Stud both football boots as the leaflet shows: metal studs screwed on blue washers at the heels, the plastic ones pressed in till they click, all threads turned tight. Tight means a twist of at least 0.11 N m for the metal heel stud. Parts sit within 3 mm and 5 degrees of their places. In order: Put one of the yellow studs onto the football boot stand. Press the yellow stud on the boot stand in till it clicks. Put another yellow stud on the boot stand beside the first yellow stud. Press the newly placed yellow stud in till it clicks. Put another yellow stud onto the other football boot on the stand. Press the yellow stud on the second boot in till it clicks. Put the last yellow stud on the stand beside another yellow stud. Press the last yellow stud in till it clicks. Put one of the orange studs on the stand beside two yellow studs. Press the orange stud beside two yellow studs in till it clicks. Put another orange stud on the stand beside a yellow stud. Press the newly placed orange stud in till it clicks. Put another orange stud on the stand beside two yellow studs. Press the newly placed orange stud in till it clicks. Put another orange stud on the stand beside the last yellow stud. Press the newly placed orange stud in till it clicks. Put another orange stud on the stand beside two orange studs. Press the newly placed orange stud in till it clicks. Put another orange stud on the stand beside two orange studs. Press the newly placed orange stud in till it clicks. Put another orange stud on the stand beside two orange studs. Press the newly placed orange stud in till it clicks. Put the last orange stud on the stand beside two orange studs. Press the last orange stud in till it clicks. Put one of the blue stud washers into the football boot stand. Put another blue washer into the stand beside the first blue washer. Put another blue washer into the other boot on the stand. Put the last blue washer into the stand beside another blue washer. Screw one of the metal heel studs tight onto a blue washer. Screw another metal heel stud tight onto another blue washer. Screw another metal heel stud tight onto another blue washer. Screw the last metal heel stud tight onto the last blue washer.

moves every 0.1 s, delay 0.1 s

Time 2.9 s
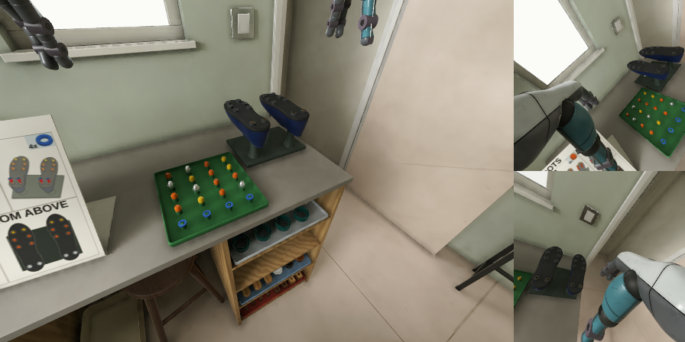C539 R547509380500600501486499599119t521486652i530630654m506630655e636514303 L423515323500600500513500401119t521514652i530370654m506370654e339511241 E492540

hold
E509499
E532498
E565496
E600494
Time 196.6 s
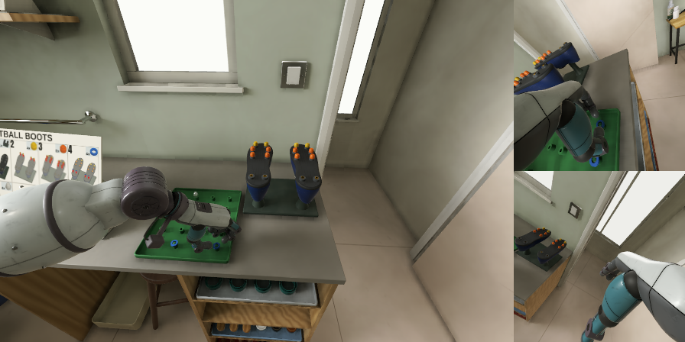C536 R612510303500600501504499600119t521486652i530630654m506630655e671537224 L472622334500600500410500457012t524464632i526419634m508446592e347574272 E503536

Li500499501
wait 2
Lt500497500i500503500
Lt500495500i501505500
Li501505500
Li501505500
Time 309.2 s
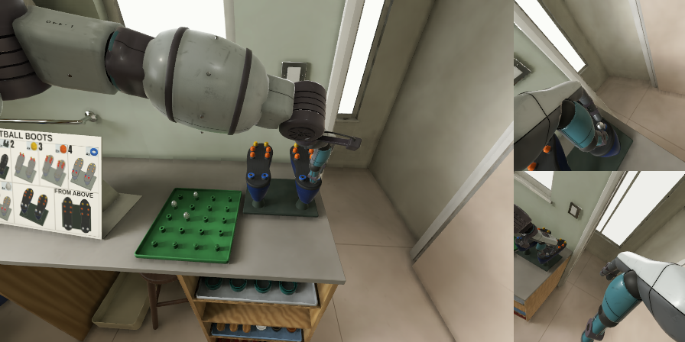C536 R612510303500600501504499600119t521486652i530630654m506630655e671537223 L543584365504600507447508416012t521464653i523419654m509446593e415501323 E503536

Lt500500501i500501500m500499500
Lt500496499i500503499m499500500
Lt499504501i499496502m500500502
L500500500500492500500
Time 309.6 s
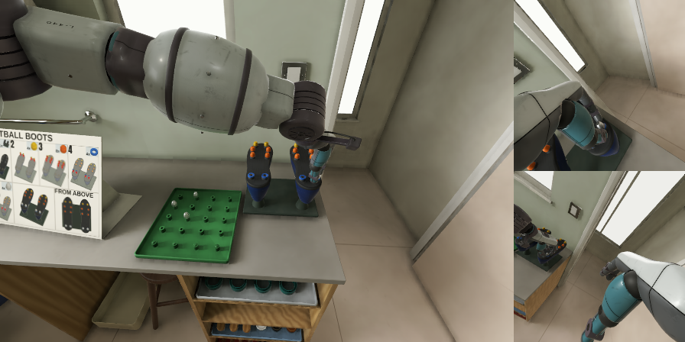C536 R612510303500600501504499600119t521486652i530630654m506630655e671537223 L543584365504600506447507416007t522461653i524423654m509445592e415502324 E503536

L500500500500479500500i500498501e519492502
L501500499500465501500t500501500
L501499498500453501500e553487505
L502499498501446501500e565489505
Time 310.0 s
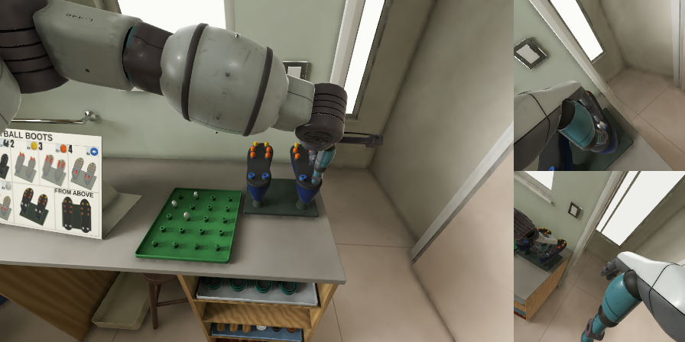C536 R612510303500600501504499600119t521486652i530630654m506630655e671537224 L543584365502600506480506402010t521463653i524421655m509446593e422499324 E503536

L502499498501443501500e569494504
L501500498500447502500
L501500498500456502500e552504501
L500500499500470502500
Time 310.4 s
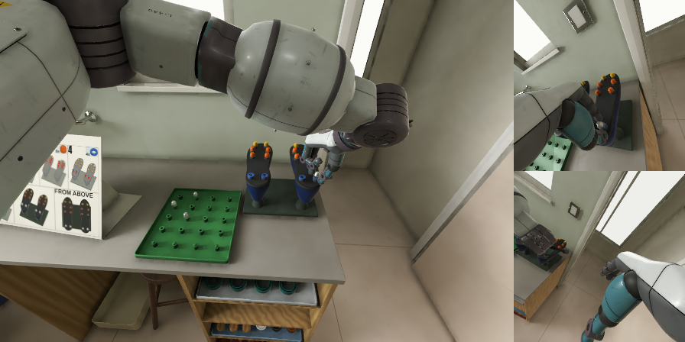C536 R612510303500600501505499600119t521486652i530630654m506630655e671537224 L542584364498600505553506415010t521463653i524420655m509446593e446498327 E503536

L500499500501485502500
hold
hold
hold
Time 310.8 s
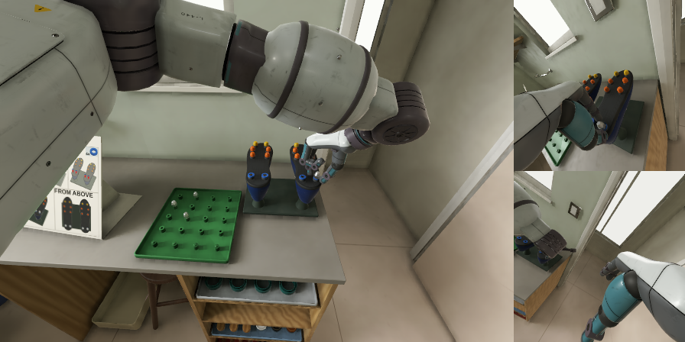C536 R612510303500600501504499600119t521486652i530630654m506630655e671537224 L543584364496600506568507427010t521463653i524420655m509446593e455499327 E503536

hold
L500501501t500498500i500502500
Lt500494500i500505500
Li500505500
Lt500495500i501506500
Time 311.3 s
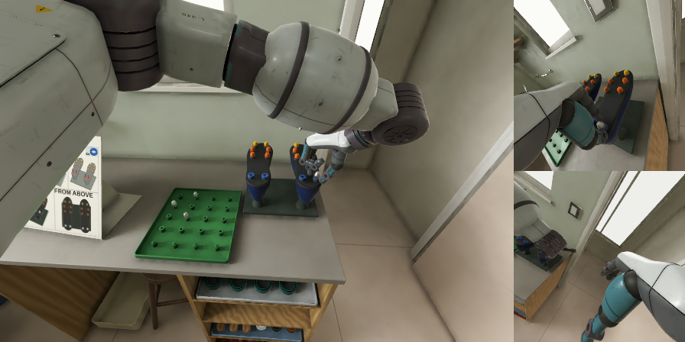C536 R612510303500600501504499600119t521486652i530630654m506630655e671537224 L542584364495600506568507427009t521462653i524421655m509446593e455499327 E503536

Lt500499500i500502500
Lt501489496i502511496m500500498
Lt502478492i503521492m500501496
L500500500500502500500t503470488i505528488
L500500501500509500500m500500496
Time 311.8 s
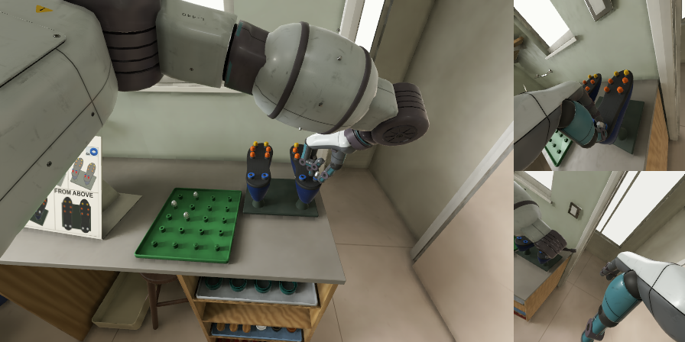C536 R612510303500600501504499600119t521486652i530630654m506630655e671537224 L542584364495600506568507427002t521458653i524427655m509446591e455499327 E503536

L499500501500517500500m500500496
L499499501500526500500m500500496e474494499
L499500502500531500500t504472489i500527488m500500496
L499500502500529499500e467495498
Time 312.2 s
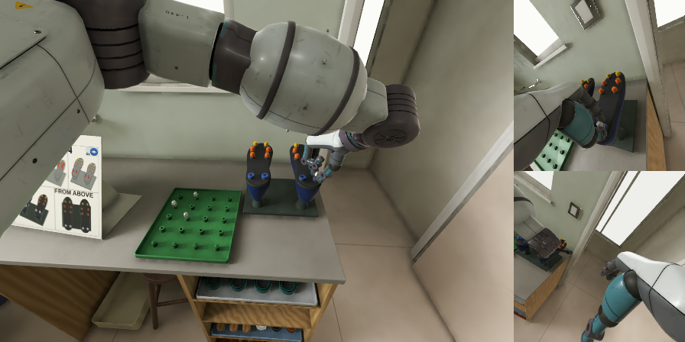C536 R612510303500600501504499600119t521486652i530630654m506630655e671537224 L542584365496600506551507414000t522457653i530427655m509446586e449498327 E503536

L499500501500524499500m500500496
L499500500500514499500
L500500501500504500500i505527489m500499497
L500500501500490500500
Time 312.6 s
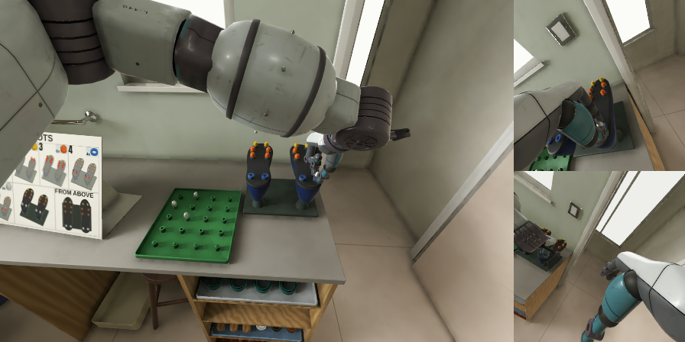C536 R612510303500600501504499600119t521486652i530630654m506630655e671537223 L543584365498600507520507402002t525458653i524427655m509446581e439497326 E503536

L500500500500480500500
L501500500500484500500t499471489i504527488m500499499
L501500500500493500500
hold
